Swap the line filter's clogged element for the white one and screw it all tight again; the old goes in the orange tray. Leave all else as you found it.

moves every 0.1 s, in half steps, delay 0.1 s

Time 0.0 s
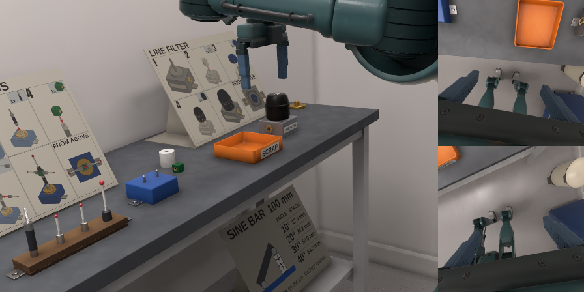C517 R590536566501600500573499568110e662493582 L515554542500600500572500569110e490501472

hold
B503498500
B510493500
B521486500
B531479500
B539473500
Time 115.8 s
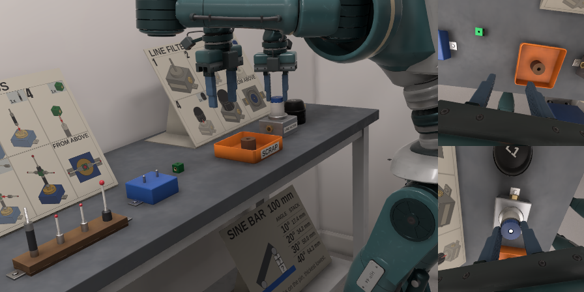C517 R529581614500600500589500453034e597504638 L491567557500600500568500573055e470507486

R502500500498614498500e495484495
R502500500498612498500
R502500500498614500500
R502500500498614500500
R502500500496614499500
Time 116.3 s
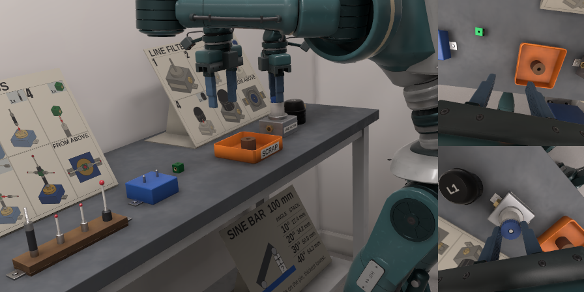C517 R529581614499600501516501401034e596501637 L491567557500600500568500573055e470507486

R502500500496614499500
R502500500496614499500e497486495
R500500500498614500500
R500500498498614500500
R500500500498614500500
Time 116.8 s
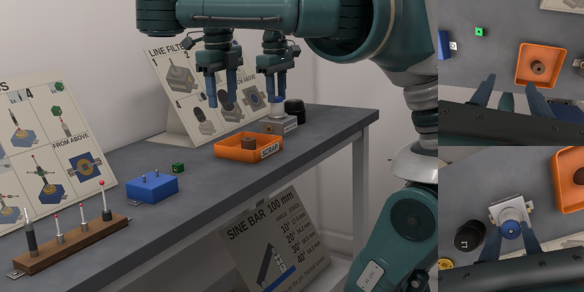C517 R529581614500600500417500445034e595498635 L491567557500600500568500573055e470507486

R500500500498614500500
R500500500498612500500
R500500500498608500500
R500500500498598500500
R500500500500566500500e497482493
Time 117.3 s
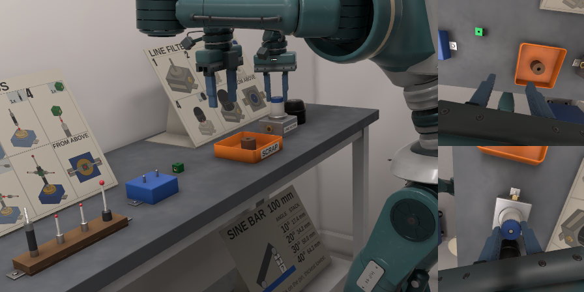C517 R529581614500600500406500533034e595496634 L491567557500600500568500573055e470507486

R500500500500534500500
R500500500500522500500
R500500500500520500500
R500500500500516500500
R500500500500512500500
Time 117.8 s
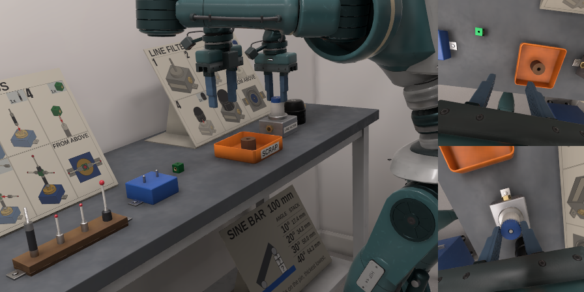C517 R529581614500600500424500565034e594493633 L491567557500600500568500573055e470507486

R500500500500508500500
R500500500500506500500
R500500500500506500500
R500500500500508500500
hold
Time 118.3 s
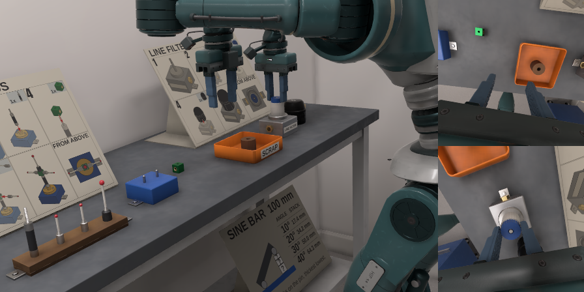C517 R529581614500600500428500570034e594493633 L491567557500600500568500573055e470507486

hold
R500500500500502500511
hold
hold
hold
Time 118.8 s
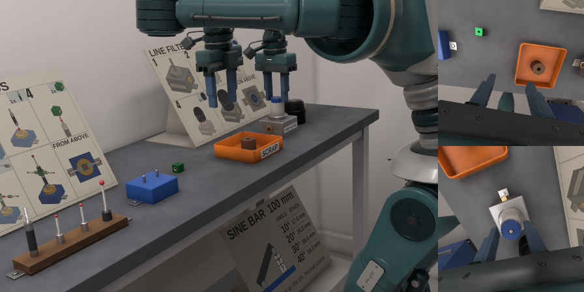C517 R529581614500600500430500571045e594493633 L491567557500600500568500573055e470507486

R500496500
R500482500500494500500
R502466500500480500508
R505458507500446500500
R511460517500412500513
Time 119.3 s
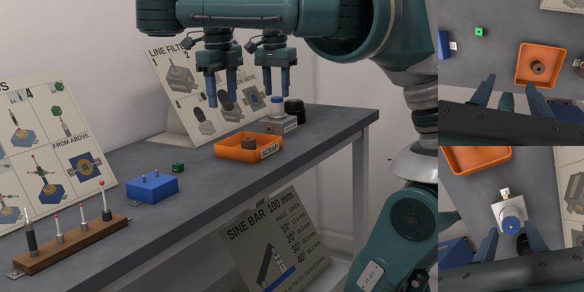C517 R529576614500600500423500563051e595491633 L491567557500600500568500573055e470507486

R521476536500392500500
R529492552500386500507
R533500561500384500500
R533500561502384500507
R534500559502384500500e545514519
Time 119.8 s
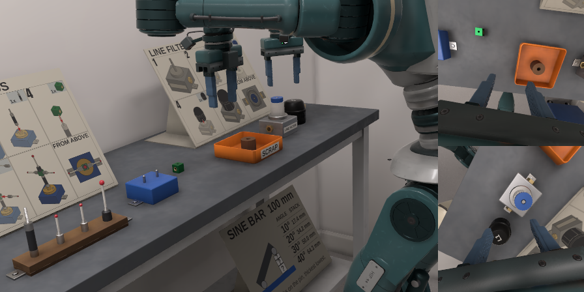C517 R536571626500600499405500469071e605494639 L491567557500600500568500573055e470507486

R532504557502384500506e543514516
R527512551502384500500e538516513
R522524540500384500506e526522510
R513538524500390500500
R506544512502402500500
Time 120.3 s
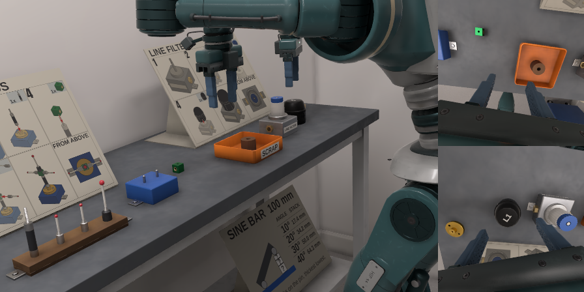C517 R544576639500600499489499401086e616501643 L491567557500600500568500573055e470507486

R503540505502426500500
R500526500500452500500
R500512500500476500500
R500504500500492500503
hold
